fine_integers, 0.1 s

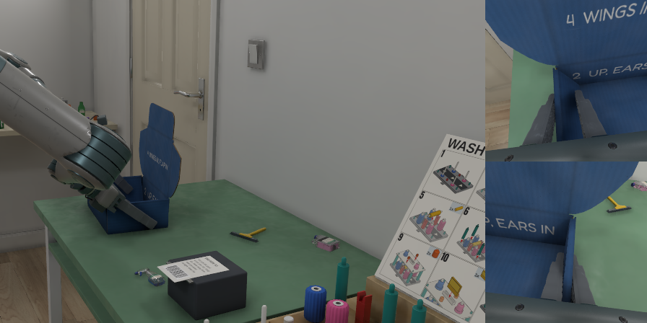R 617 -105 780, 77 -9 -63, -12 -99 -1, 10. L 640 120 812, 66 -5 -75, -10 -99 -2, 33. Base. Camera 36 -1428 1298, 53 82 -24, 84 -53 4
61723,-10481,77986,27907,-1662,13307,951,64015,11970,81205,29171,-1662,11104,3278,0,0,0

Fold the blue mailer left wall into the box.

61730,-10430,77761,27937,-1579,13468,728,65481,12311,80201,28675,-2372,14362,3211,-10,-3,3
